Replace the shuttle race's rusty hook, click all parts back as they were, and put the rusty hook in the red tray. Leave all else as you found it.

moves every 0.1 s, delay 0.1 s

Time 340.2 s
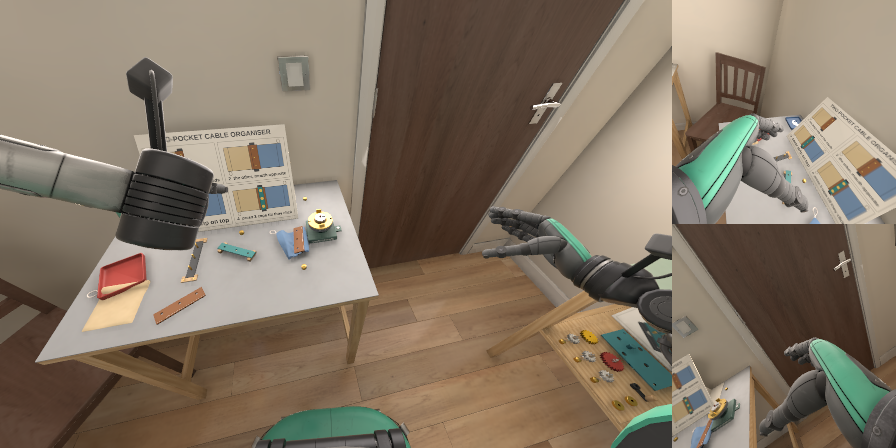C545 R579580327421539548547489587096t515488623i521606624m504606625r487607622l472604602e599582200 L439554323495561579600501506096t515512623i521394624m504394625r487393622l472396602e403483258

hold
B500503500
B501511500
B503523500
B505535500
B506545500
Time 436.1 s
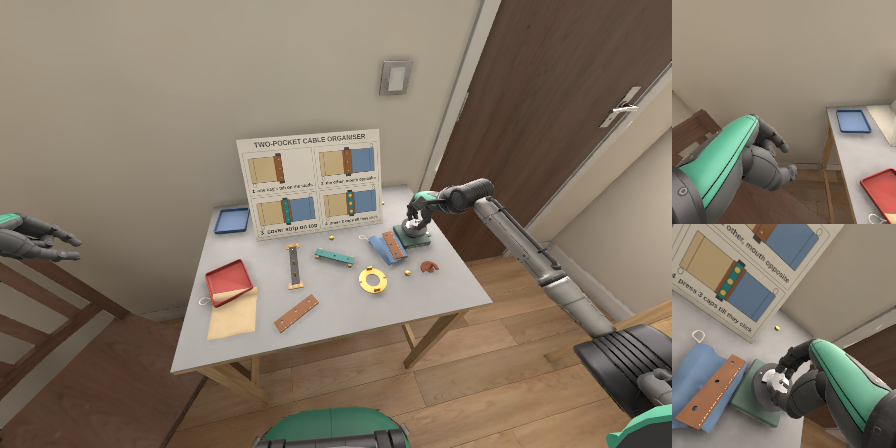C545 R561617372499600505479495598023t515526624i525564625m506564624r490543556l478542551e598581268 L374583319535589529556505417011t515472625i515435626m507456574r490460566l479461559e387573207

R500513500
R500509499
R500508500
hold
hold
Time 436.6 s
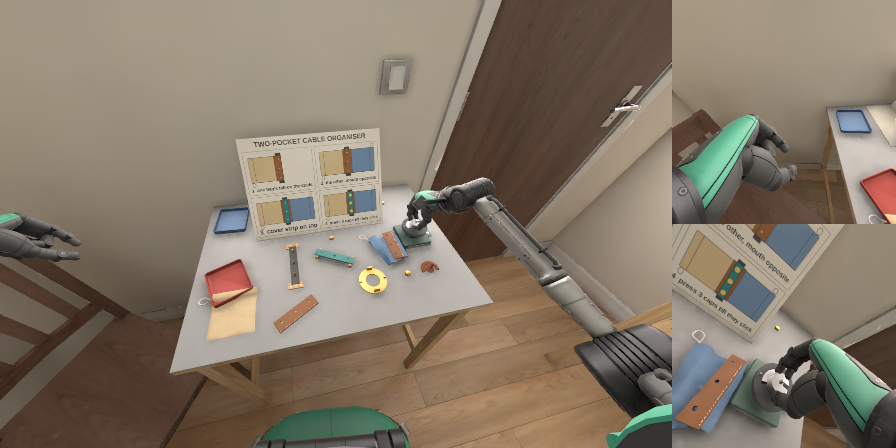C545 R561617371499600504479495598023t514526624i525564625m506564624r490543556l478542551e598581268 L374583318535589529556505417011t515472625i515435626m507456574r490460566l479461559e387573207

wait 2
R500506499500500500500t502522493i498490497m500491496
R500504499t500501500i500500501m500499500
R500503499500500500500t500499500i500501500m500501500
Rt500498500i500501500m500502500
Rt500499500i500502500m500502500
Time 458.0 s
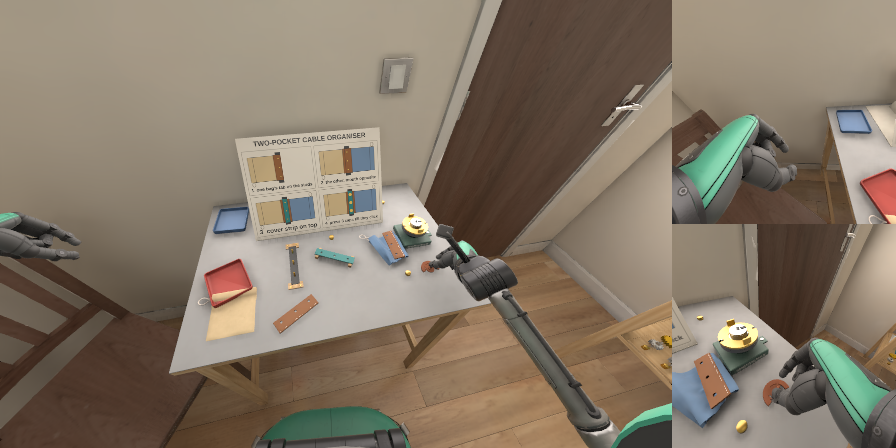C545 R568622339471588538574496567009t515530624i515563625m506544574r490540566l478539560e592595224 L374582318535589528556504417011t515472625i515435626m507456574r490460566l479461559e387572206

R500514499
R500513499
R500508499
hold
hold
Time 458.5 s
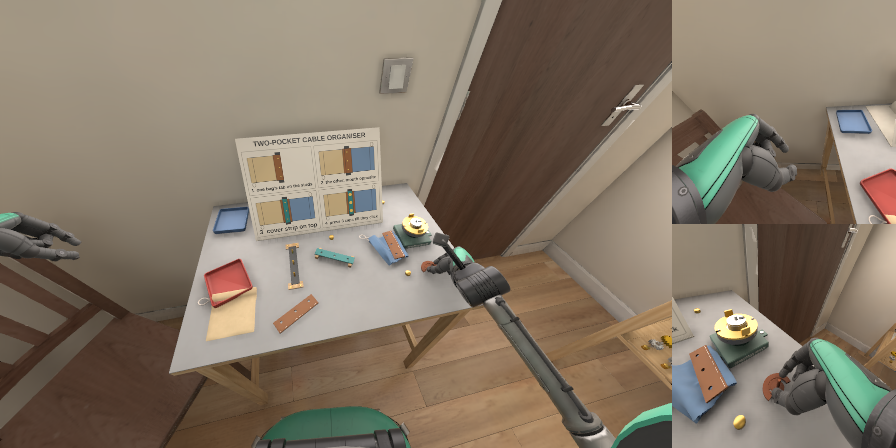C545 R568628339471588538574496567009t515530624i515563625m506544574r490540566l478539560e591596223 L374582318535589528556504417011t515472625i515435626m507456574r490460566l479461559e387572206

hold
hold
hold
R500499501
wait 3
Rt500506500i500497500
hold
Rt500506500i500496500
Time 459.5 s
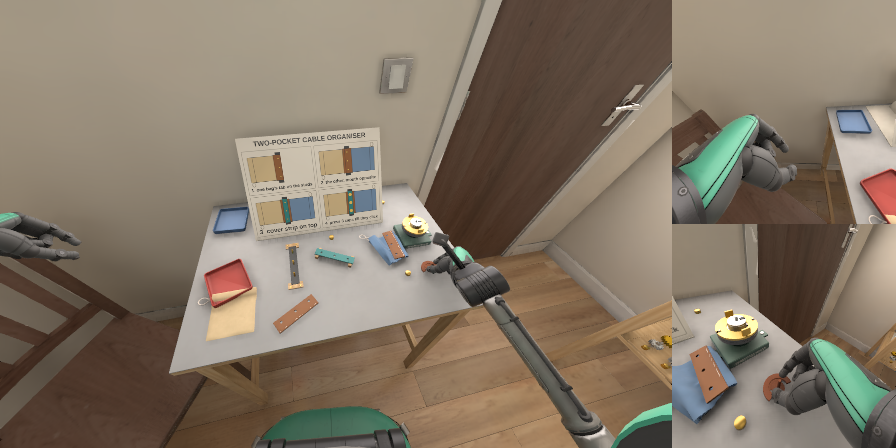C545 R568628339471588538574496567006t515532624i515562625m506544574r490540566l478539560e591596223 L374582318535589528556504417011t515472625i515435626m507456574r490460566l479461559e387572206

Rt500505500i500496500
Rt500505500i500496500
Rt500505500i500496500
Rt500505500i500496500
Rt500503499i500498499l501500499
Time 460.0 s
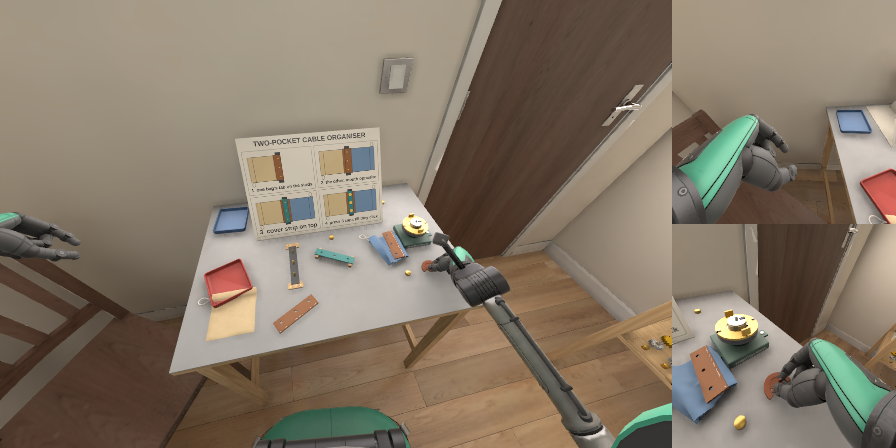C545 R568628339471588538574496567000t515539625i516557626m506543574r490540566l478539560e591596223 L374582318535589528556504417011t515472625i515435626m507456574r490460566l479461559e387572206

Rt501504498i501496498m500500498r500500498l501501498
Rt501506498i501495498m500500497r500500497l501500497
R500499500i501494499r500500497
R500496500m500500497r500500497l500500498
R500492500
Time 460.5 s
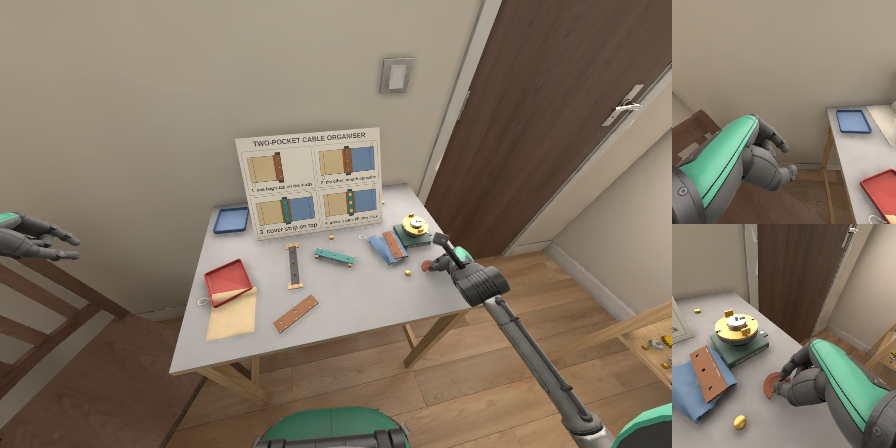C545 R568627339471588538574496567000t515540625i516556626m506544571r490540563l479539557e591596223 L374582318535589528556504417011t515472625i515435626m507456574r490460566l479461559e387572206

R500489500
R500488499t500506498m500500498r500501499l500501499
R500487499
R500489500
hold
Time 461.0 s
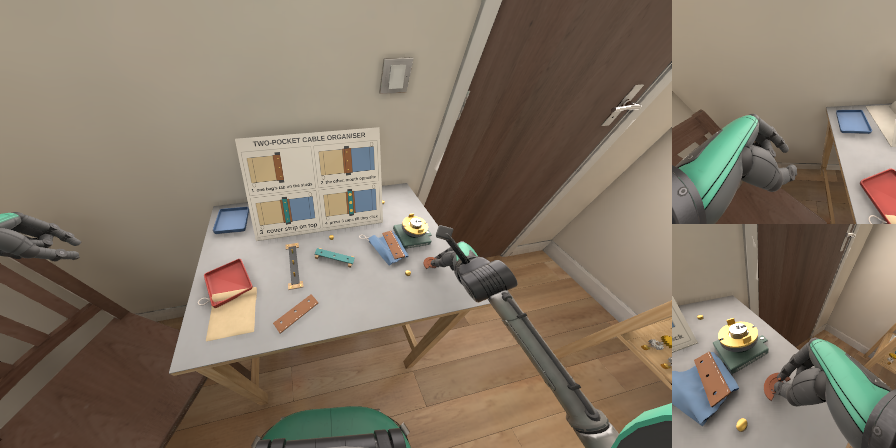C545 R568622339471588538574496567000t515540625i516556626m506544568r490541561l478540555e592595224 L374582318535589528556504417011t515472625i515435626m507456574r490460566l479461559e387572206

hold
R500499500
hold
R500497500500499500500
R497485500500497500500e507496505
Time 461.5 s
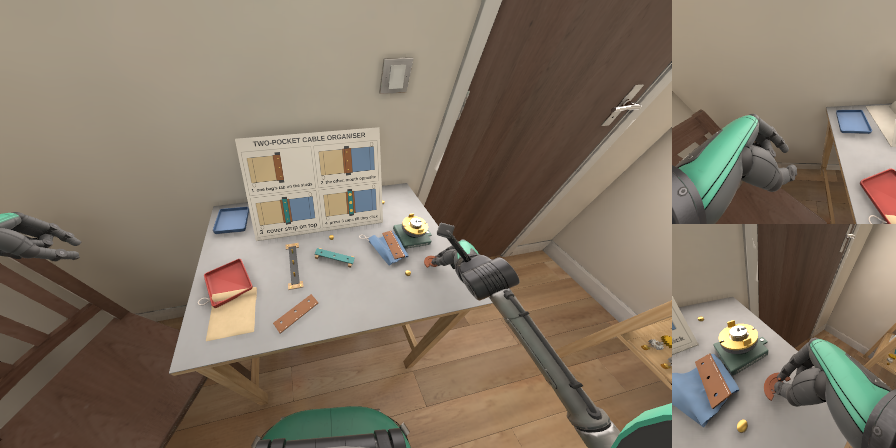C545 R568621339471588538574496567000t515540625i516556626m506544568r490541561l478540555e592595224 L374582318535589528556504417011t515472625i515435626m507456574r490460566l479461559e387572206

R491471500500495500500e509495509
R476468499500493500500e505498513
R460475497500490501500e498502515
R449487496500489501500e491506515
R445495496500489501500e486508515
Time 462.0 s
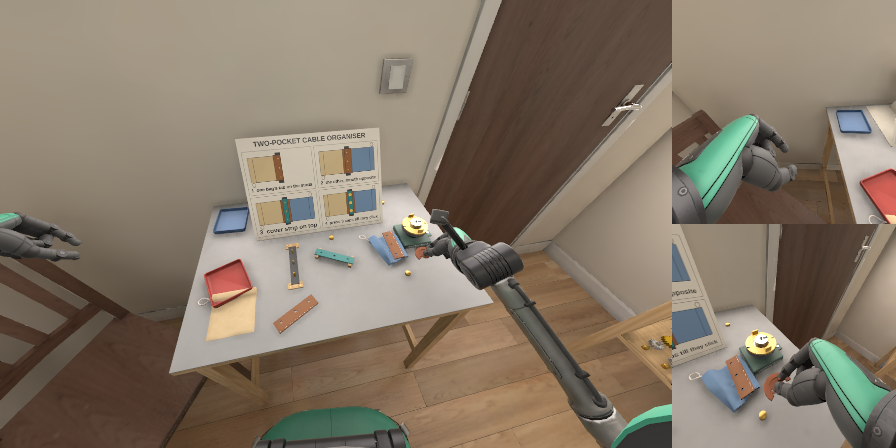C545 R554609338466588534564496576000t515540625i516556626m506544568r490541561l478540555e593595230 L374582318535589528556504417011t515472625i515435626m507456574r490460566l479461559e387572206

R444499496500490500500e483509515
R444499496500489501500t502505499e481509516
R444499496500489501500e480509516
R444500496500489501500e478508516
R444500496501490501500e476507516
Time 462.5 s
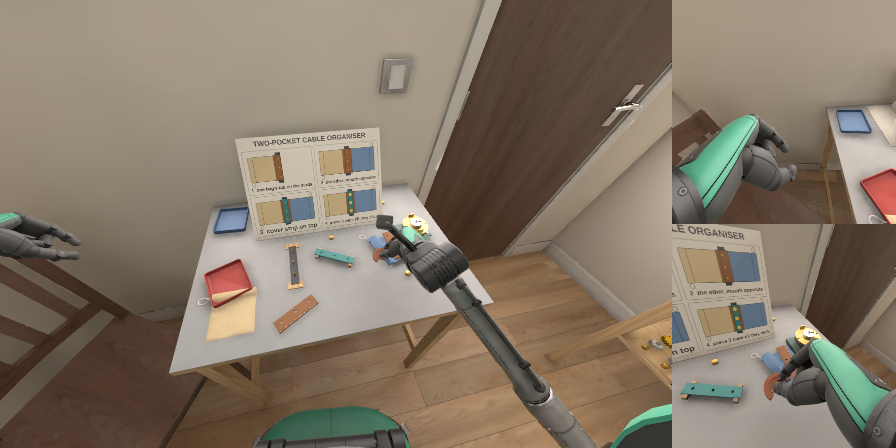C545 R525609335460588527550496587000t515540625i516556626m506544568r490541561l478540555e583600239 L374582318535589528556504417011t515472625i515435626m507456574r490460566l479461559e387572206

R444500496501490501500
R444500496500489501500
R444499496500489501500
R444499496500489501500
R444499496500489501500e475500519
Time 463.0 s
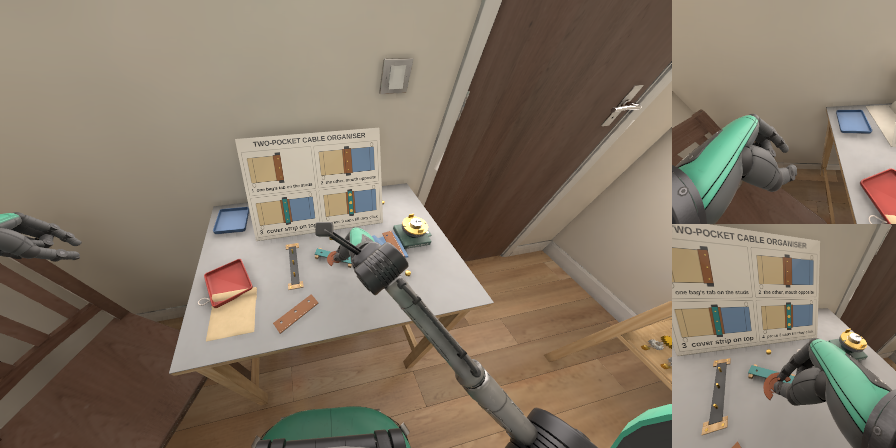C545 R496609333455587519533496594000t515540625i516556626m506544568r490541561l478540555e568603247 L374583318535589528556504417011t515472625i515435626m507456574r490460566l479461559e387572206

R444499496500489501500e484494529
R444499496501490501500e491489539
R444499497501490501500e491485542
R445500497500489502500e481487533
R445499496499489502500e471490522
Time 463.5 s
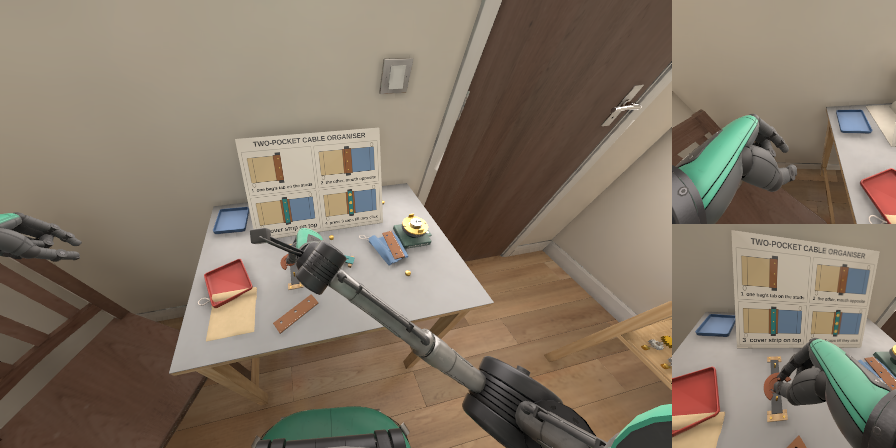C545 R468609331451586511515495599000t515540625i516556626m506544568r490541561l478540555e560598264 L374583318535589528556505417011t515472625i515435626m507456574r490460566l479461559e387572206

R444500495499489501500e465493515
R444499495500490501500e463491513
R444500496500489501500e467486517
R445504496500489502500e474478526
R450512497500489502500e480474530
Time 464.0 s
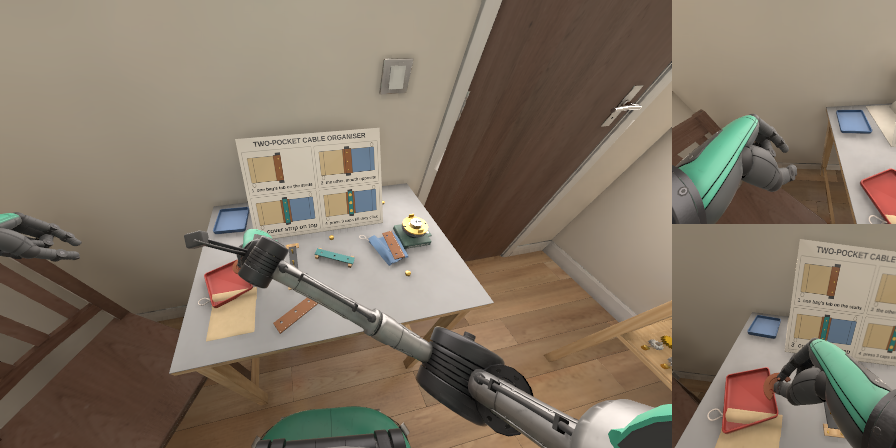C545 R439610328449586501496496600000t516540625i516556626m506544568r490541561l478540555e543591273 L374583318535589528556505417011t515472625i515435626m507456574r490460566l479461559e387572206

R465523498500491501500e489478525
R481528500500494501500e497484517
R494521500500497501500e502492509
R500508501
hold
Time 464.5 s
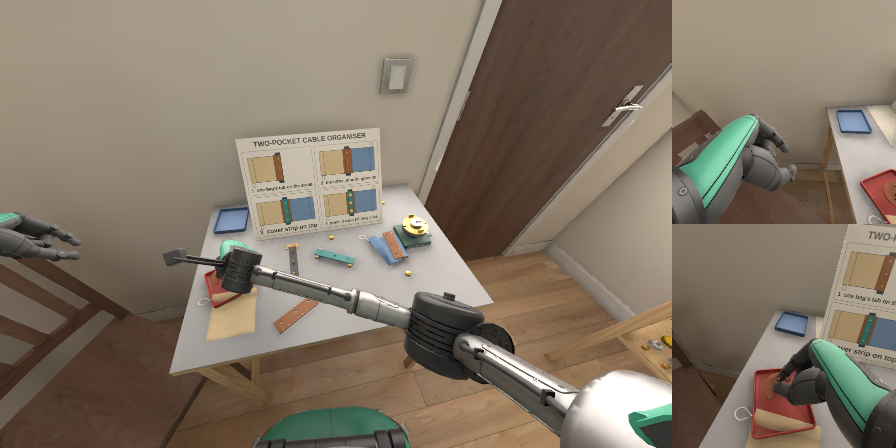C545 R429620327448586497486496599000t516540625i516556626m506544568r490541561l478540555e540584281 L374583318535589528556504417011t515472625i515435626m507456574r490460566l479461559e387572206

hold
hold
R502507501e504498503
R504514502500500501500e506496507
R504518502e506494508
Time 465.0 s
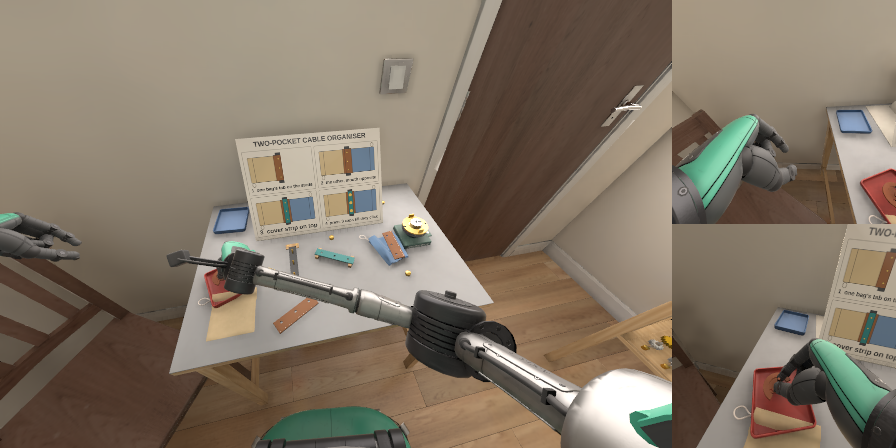C545 R430622327448585497487496599000t516540625i516556626m506544568r490541561l478540555e541583282 L374583318535589528556504417011t515472625i515435626m507456574r490460566l479461559e387572206

R502516501e503493507
R500509501e501495505
Re501498502
hold
hold
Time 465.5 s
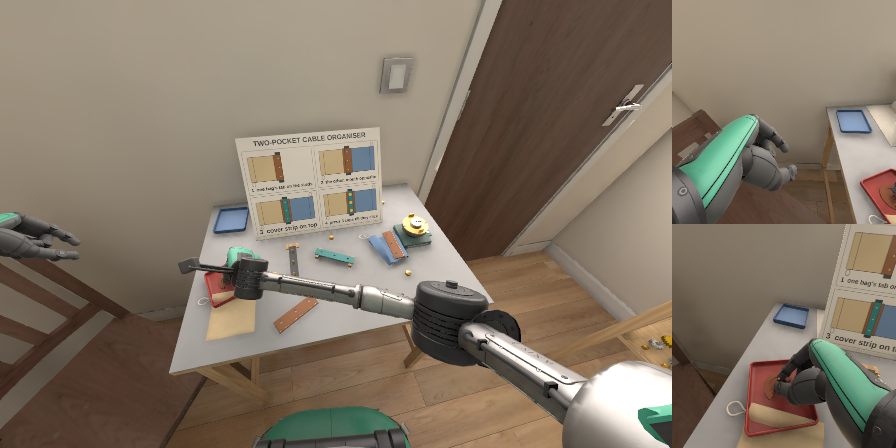C545 R430627328447585497487496599000t516540625i516556626m506544568r490541561l478540555e542581284 L374582318535589528556504417011t515472625i515435626m507456574r490460566l479461559e387572206

hold
R500502500
R500504500e501497503
Re501496503
hold
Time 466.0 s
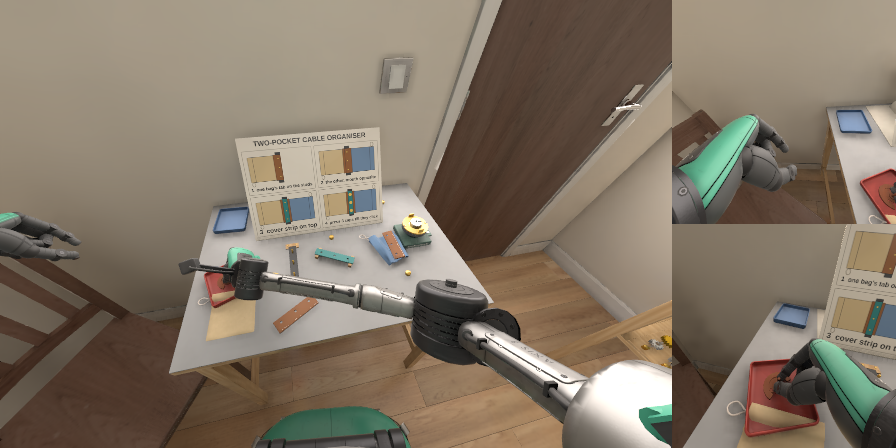C545 R430628328447585497487496599000t516540625i516556626m506544568r490541561l478540555e542580285 L374582318535589528556504417011t515472625i515435626m507456574r490460566l479461559e387572206

Rt499505498i501494498
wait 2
Rt500503499i500497499
R500499499t501500500i500501500e501495504
Rt501499500e501492507
R500497500t501498500i500502500
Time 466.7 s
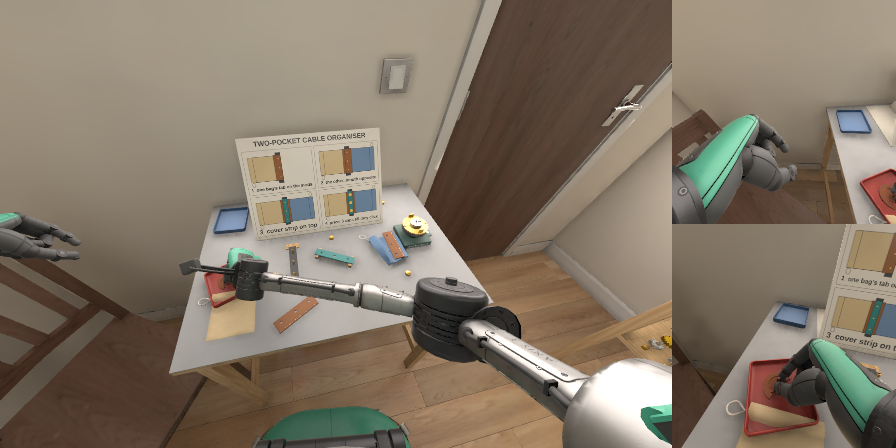C545 R430628328448585497487496599000t516539625i516556626m506544568r490541561l478540555e542579286 L374582318535589528556504417011t515472625i515435626m507456574r490460566l479461559e387572206

R500488500t500498500i500502500
R500477500t500497500i499503500e504491508
R503467498t500491500i499508500m500500502r500500502l500500501e508488510
R507463495t499487500i499513500l500500502e512489510
R516463488t499484500i499516500m500500502e521493508
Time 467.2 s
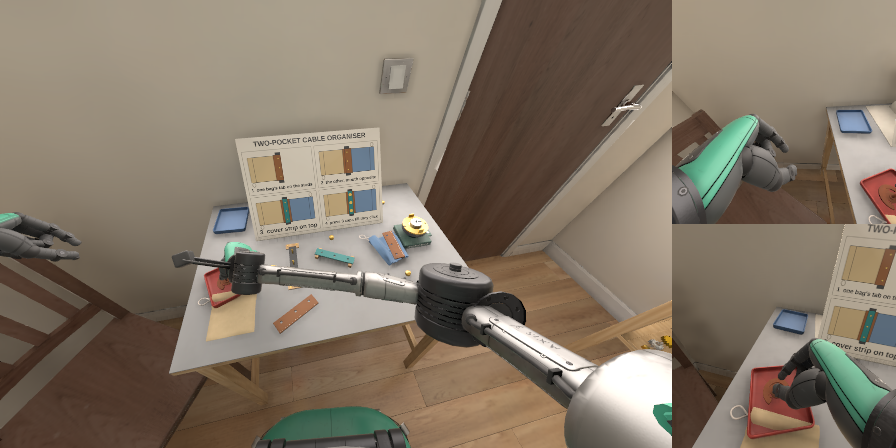C545 R431618327447585497487496599005t516533625i516562626m506544569r490541562l478540556e545575290 L374583318535589528555504417011t515472625i515435626m507456574r490460566l479461559e387572206

R525466481t499483500i499518500m500500502r500500502l500500502e528496507
R532468476t500484500i500515500m500500502r500500502e534497504
R535471473m500500503
R532476475499499500500m500500503r500500502l500499501e530503496
R525482480r500499501
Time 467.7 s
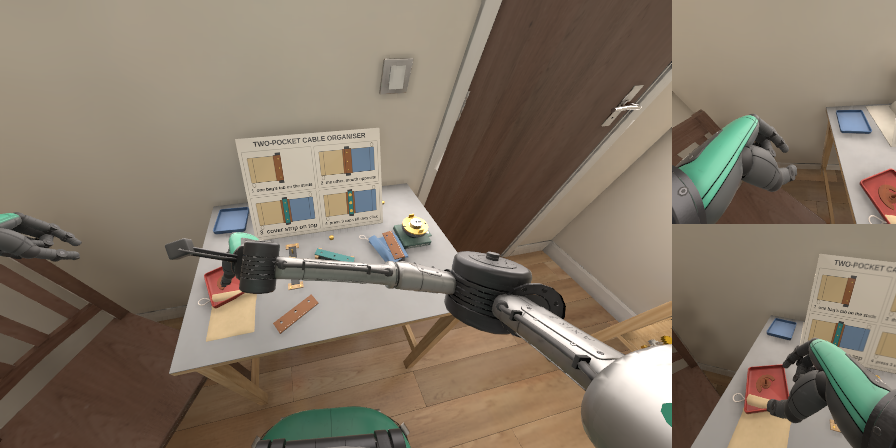C545 R445602317447585497487495599039t515511625i515584626m506544573r490541565l478540558e560574291 L374583318535589528555504417011t515472625i515435626m507456574r490460566l479461559e387572206

R514490489
R505496496l501500501
R501500499500500500500
hold
hold
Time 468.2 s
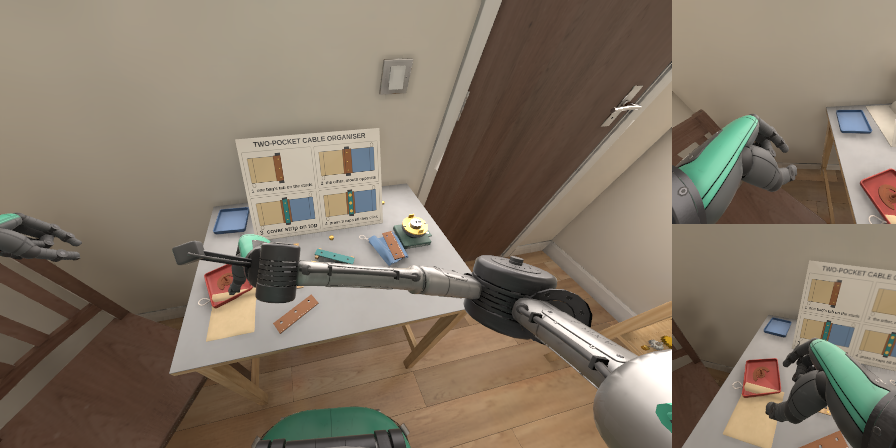C545 R450598313447585496486496599040t515509625i515584626m506544574r490540566l479539560e564575291 L374583318535589528556504417011t515472625i515435626m507456574r490460566l479461559e387572206

R500500500
hold
hold
hold
hold
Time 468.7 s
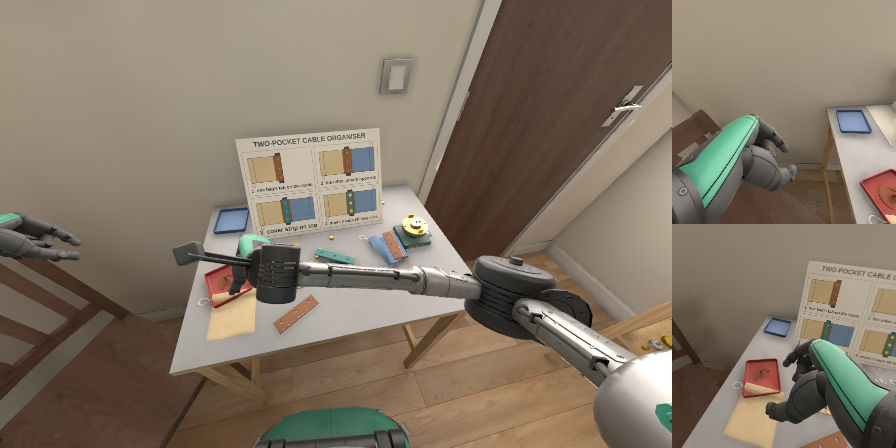C545 R450598313447585496486496599040t515509625i515584626m506544574r490540566l479539560e564575291 L374583318535589528556504417011t515472625i515435626m507456574r490460566l479461559e387572206

hold
hold
hold
hold
hold
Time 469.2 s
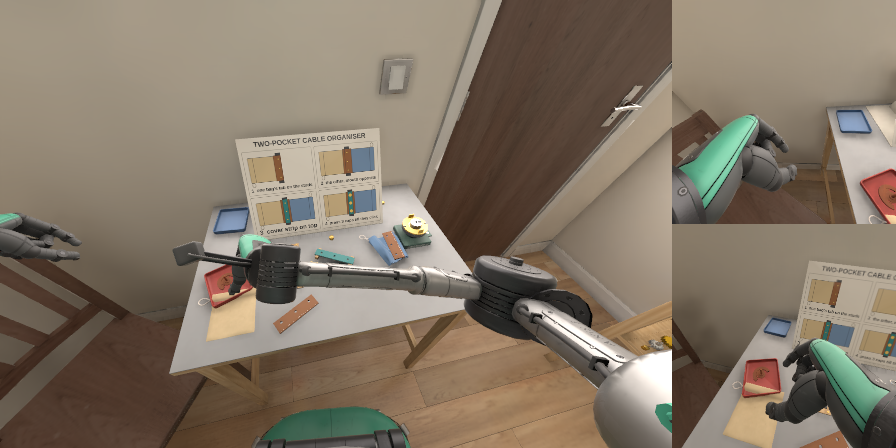C545 R450598313447585496486496599040t515509625i515584626m506544574r490540566l479539560e563575291 L374583318535589528556504417011t515472625i515435626m507456574r490460566l479461559e387572206

done
